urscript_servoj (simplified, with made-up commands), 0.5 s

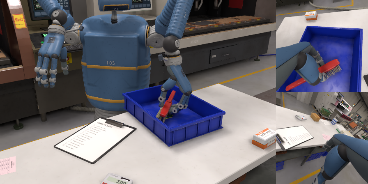R joints 158 26 36 127 93 44 -94, 571 -157 198, 0 0 -100, 100 0 0, 154, tips 26 -17 196, 37 167 198, 7 168 200, -22 168 194. L joints 158 26 -1 122 -56 -39 118, 544 407 62, 3 -45 -89, -14 -89 44, 32, tips 26 -46 197, 36 -103 199, 7 -103 199, -21 -102 194. Torso joints 118. Camera 1810 494 676, -91 -17 -39, -18 98 -1
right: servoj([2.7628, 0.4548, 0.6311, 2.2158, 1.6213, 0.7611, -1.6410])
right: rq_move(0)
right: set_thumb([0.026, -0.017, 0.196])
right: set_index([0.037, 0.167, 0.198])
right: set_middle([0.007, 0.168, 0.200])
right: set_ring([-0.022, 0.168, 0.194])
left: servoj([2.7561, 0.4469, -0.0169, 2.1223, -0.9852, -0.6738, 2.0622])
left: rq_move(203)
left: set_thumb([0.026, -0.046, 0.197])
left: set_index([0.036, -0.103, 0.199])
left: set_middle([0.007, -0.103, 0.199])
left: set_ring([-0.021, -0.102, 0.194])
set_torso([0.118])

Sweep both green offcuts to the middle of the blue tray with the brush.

left: servoj([2.7514, 0.4347, -0.0215, 2.1213, -0.9891, -0.6711, 2.0796])
left: rq_move(227)
left: set_thumb([0.024, -0.069, 0.190])
left: set_index([0.036, -0.089, 0.195])
left: set_middle([0.007, -0.095, 0.195])
left: set_ring([-0.021, -0.096, 0.192])
